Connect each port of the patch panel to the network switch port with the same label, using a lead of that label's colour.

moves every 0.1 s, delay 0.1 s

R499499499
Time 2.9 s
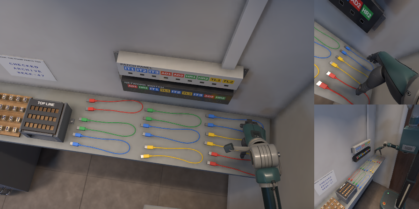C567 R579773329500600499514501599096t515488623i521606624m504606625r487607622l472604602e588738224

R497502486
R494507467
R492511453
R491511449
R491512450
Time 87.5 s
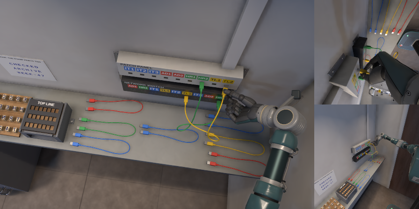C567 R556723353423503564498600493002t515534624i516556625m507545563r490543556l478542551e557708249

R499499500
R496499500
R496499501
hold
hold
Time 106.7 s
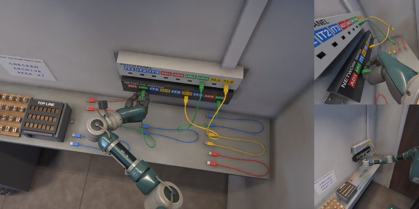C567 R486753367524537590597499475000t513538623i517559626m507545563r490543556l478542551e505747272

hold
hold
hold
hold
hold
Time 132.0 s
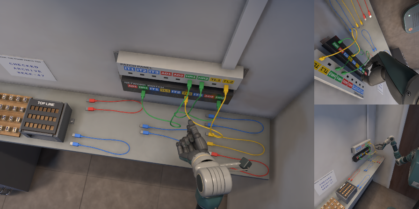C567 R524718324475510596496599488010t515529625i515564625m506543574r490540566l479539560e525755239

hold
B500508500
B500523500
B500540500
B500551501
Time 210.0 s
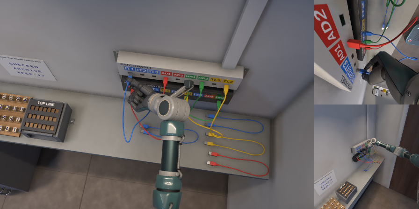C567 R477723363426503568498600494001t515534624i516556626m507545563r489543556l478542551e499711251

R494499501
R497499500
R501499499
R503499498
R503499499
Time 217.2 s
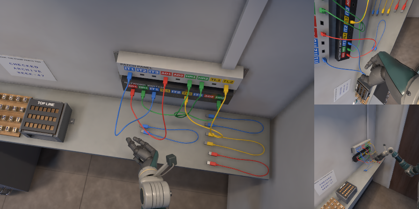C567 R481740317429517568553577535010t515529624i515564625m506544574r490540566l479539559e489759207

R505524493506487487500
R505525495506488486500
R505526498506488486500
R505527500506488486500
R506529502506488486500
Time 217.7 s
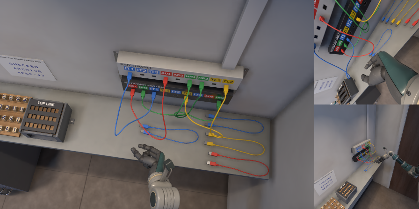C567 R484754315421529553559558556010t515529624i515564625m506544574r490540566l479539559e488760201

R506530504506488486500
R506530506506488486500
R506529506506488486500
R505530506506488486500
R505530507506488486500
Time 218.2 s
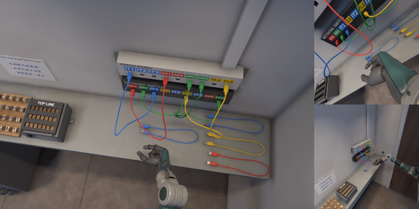C567 R487771317419544539556536575010t515529624i515564625m506544574r490540566l479539559e488760203

R506530508506488486500
R506528510507488486500
R506527514507488486500
R505525520506488486500
R504521528505489487500
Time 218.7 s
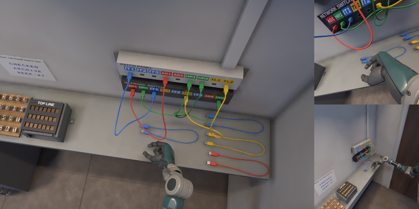C567 R491788324424560527543514589010t515529624i515564625m506544574r490540566l479539559e486760213

R504516534505490488500
R504513537505491489500
R503510535504493490500
R501505521502496494500
R500500506
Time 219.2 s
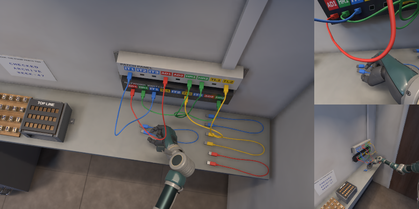C567 R494795342432570521530501595010t515529624i515564625m506544574r490540566l479539559e483755235

hold
hold
hold
hold
R493506502t500497500i500503500
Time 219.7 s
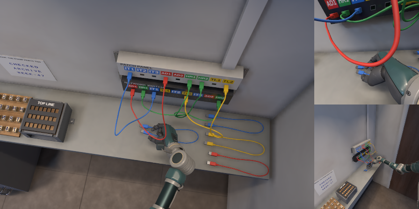C567 R494795341432570521530501595010t515529624i515564625m506544574r490540566l479539559e483755235

R489511505500500499500
R488513505
R492512503
R494511500
R496509499
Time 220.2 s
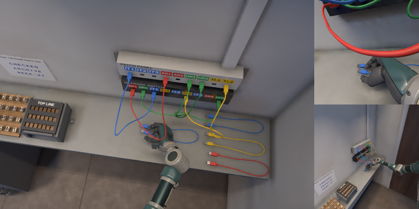C567 R490801344433571521530501595014t515526624i515567625m506544574r490540566l479539559e480756237

R498505499
hold
hold
R499502501500498500500t499504500i500498500
R500502502500497500500t499506500i500496500
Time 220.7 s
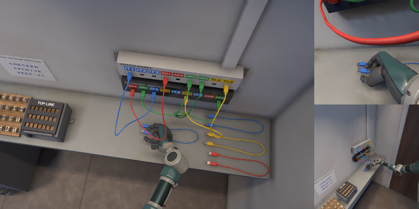C567 R490802344432571520529501596013t517526625i516566625m506544574r490540566l479539559e479755239

hold
Rt498505500i500497501
Rt498505500i500497501
R498502498t498505500i500496500
Rt498506500i500493500
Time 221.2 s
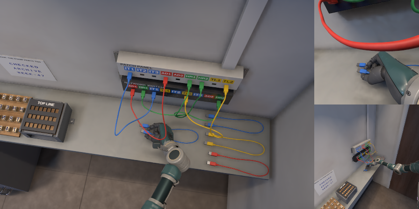C567 R490802345432571520528500596004t517533625i516561626m506544574r490540566l479539559e480754241

R498501497t498501499i500494499
R499492488499503500500t499507498i501493498m500500499r500500499
R500482477499508500500t500512495i502488495m500500497r500500497l500500498
R503475465500513500500t501515495i502488495
R505475458500516501500t502516495i502487495m500500497r500500497l501500497
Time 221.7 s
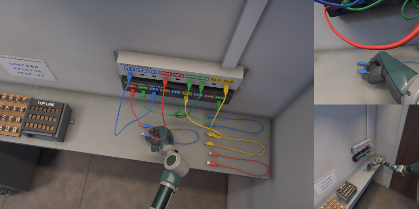C567 R491797337435571526538501592001t515535624i516559626m506544572r490540564l479539558e483760225

R510476461500518501500i503486495m500500497r500500497
R515477470500518501500m500500497r500500497l501501498
R520479479499518501500m500500497r500500497l500500498
R522480484499518501500
R519477488500519501500t502512496i501487496m500500497r500501497l500500498
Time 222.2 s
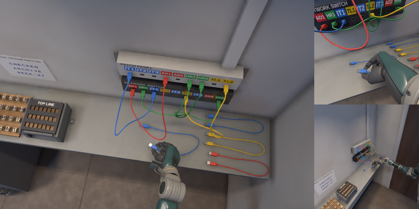C567 R501785323446571546567503574001t516535624i517559626m506544568r490540560l479539554e486762203

R514475490500519501500t502511496i501489496m500500497l500501498
R510473493499518501500t502509497i500490496m500500497r500501497l500501498
R507472495499518501500t502511497i501488496m500500497l500501498
R504471497499519501500t501513496m500501498r500501498
R502469497499519500500t501514495i502486495l500501499
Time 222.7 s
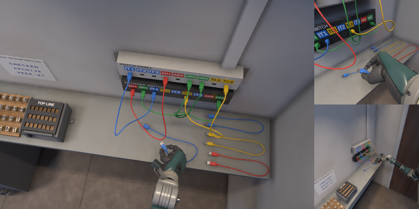C567 R508771320464571561588505547002t516535624i516559626m507545563r490541557l478541551e481765203

R500468497499519500500t501515495r499502499
R499467499500519501500
R499469502500518501500
R500471507499518500500
R501476518499518500500t501512496i502487495
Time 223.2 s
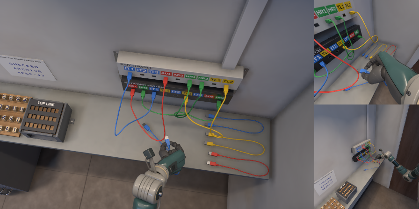C567 R509755321486571569599506514002t516536624i516559626m507545563r490543556l478542551e476767217

R502481529499518501500t501508498i501492498
R503490541499515501500t501506498i501493498
R504498548499512500500m500500501r500500501l501500501e492481548
R505503547500508499500t499508498i501491497m500499501e494480541
R504505542500505499500t499510498i501490497e494482534
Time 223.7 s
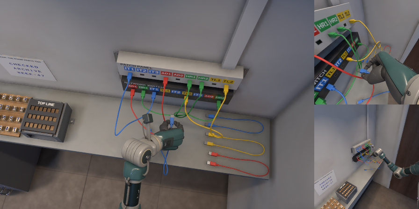C567 R513751343503572569599506489002t516535624i516559626m507545564r490543557l478542552e471759242

R504507536t500511497i502489496
R503507530t500513496i502487496m500501499r500500499l500500499
R501504517t501514495i503485495
R499502505t501516495i503484495
Rt501511496i502488496
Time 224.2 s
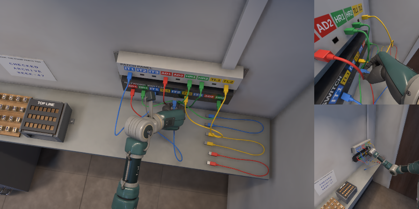C567 R514753356505572569599506487002t515536625i516559626m507545563r490543556l478542551e469753252

Rt500507498i500492497
Rm500499501r500500501l500500501
Ri501491498
R499499499m500499502
hold
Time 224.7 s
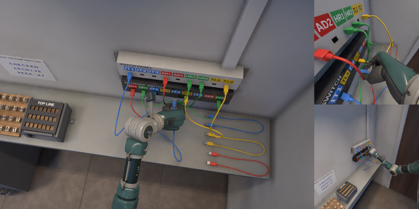C567 R515754356505572569599506487002t515535625i516559626m507544564r490542557l478542552e469753251

hold
R499499499
hold
hold
hold
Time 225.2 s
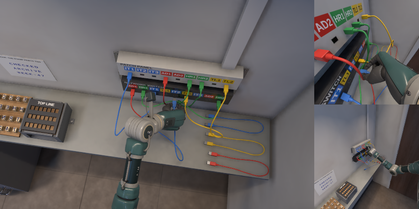C567 R515754356505572569599506487002t515535625i516559626m507544565r490542557l478542552e469753251

hold
R498498502501506497500
R498498504501510494500
R497498506500508495500t501510498i502490497r500500501l501499501
R499498504t501509498i501491497
R500498503
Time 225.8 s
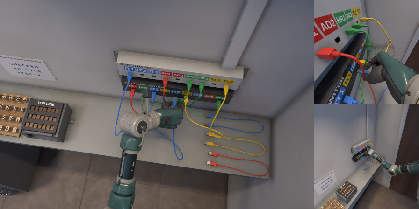C567 R515753358516571568597500477002t515535625i516559626m507544565r490542558l478541552e466752255

R500499503t501510497i501490497
R499499503
R499499503
Rt502511497i502488496
Rt502512497i502487496m500501499r500500499l500501499
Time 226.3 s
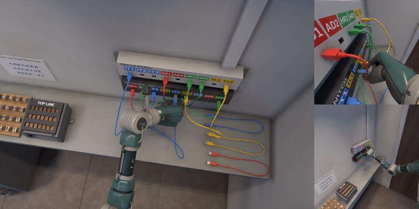C567 R515753359516571568597500477001t513536625i515560626m507544565r490542558l478541553e466751256

Rt503513496i503485495
Rt503515495i503484494m500501498r500501498
Rt503516495i503483494l500500499
Rt503517494i502482493
Rt504518494i503481493
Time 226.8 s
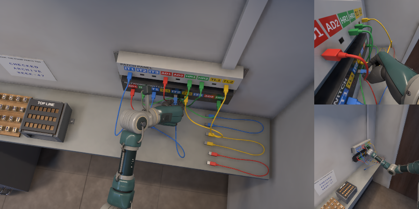C567 R515753359516571568597500477001t513536625i516559626m507545563r490543556l478542551e466751256

R498499502501500501500t504519493i504480492
R498498503502500503500
R498499503508500502500i502479492
R498501504515500499500
R498502503518500497500
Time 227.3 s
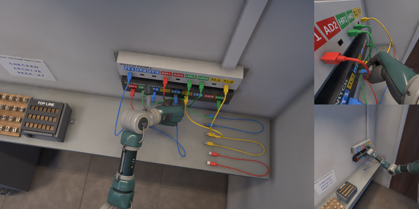C567 R515753360515566573597504476001t512537624i515560626m507545563r490543556l478542551e465753254

R498502501519500497500
R498502501520501497500e498514483
R498502501518501497500
R498501501512500498500
hold
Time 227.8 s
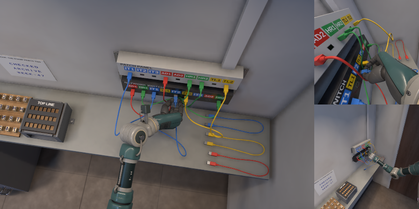C567 R515754360519540590597507476000t512537624i515560626m507545563r490543556l478542551e463760246

hold
hold
hold
R497498504500500500500t506525490i506472488
R497498506500501500500t506527489i506470486
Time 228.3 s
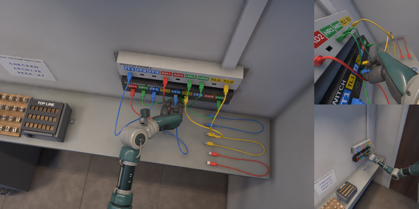C567 R515754360519538590597507477000t512537624i515560626m507545563r490543556l478542551e463760246

R497498508
R498499509i506469486
R498499510t507526489
R499499511
R499500512
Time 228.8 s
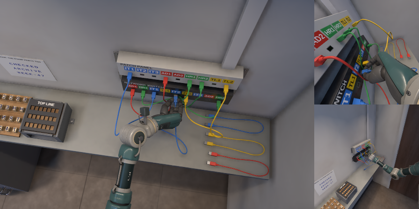C567 R515753361520539590597508475000t510538624i515560626m507545563r490543556l478542551e463759248

R499500512
R499501512
hold
hold
hold
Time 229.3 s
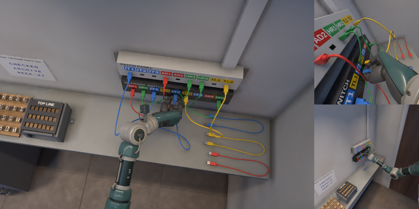C567 R515753363520538590597508475000t510538624i515560626m507545563r490543556l478542551e462758249

hold
hold
hold
hold
hold
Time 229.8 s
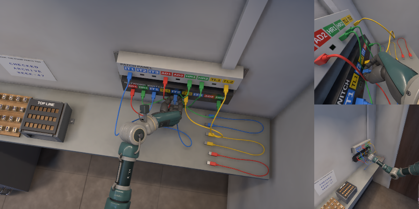C567 R515753363520538590597508475000t510538624i515560626m507545563r490543556l478542551e462758249

hold
hold
hold
hold
hold
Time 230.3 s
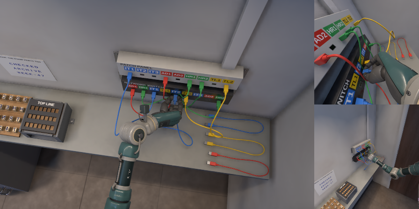C567 R515753363520538590597508475000t510538624i515560626m507545563r490543556l478542551e462758249

hold
hold
hold
hold
hold
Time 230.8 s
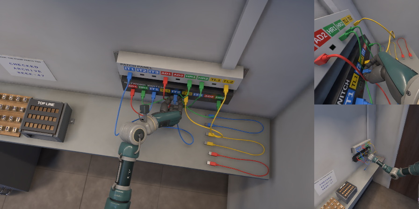C567 R515753363520538590597508475000t510538624i515560626m507545563r490543556l478542551e462758249

hold
hold
hold
hold
hold
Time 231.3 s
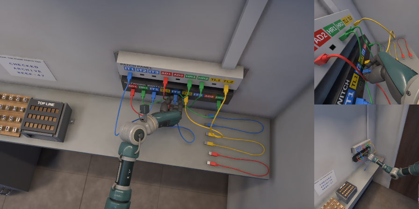C567 R515753363520538590597508475000t510538624i515560626m507545563r490543556l478542551e462758249

hold
R499500503i506470486
R499500499t507518493i504477491m500500502r500499502l501500501
Rt505503498i501492496m500499507r500497504l501499503
R499499499t505493501i500503499r500498508l501497506
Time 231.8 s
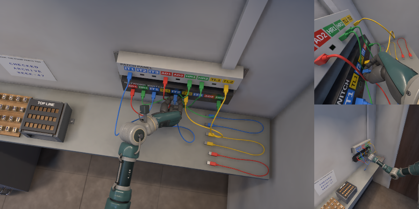C567 R515753362520538590597508476000t511538624i515560626m507545564r490542557l478541552e462759249

R497496493t505492501i500505499r500499505l501498507
R497494483t504492501m499500502r500500504l500499505
R496493469499498499500t501496500i500503500m499500502r500500503
R494493458497496498500m500500502l500500501e512516465
R493495450496495497500t499501500i499500500m500500502r500500502e515517456
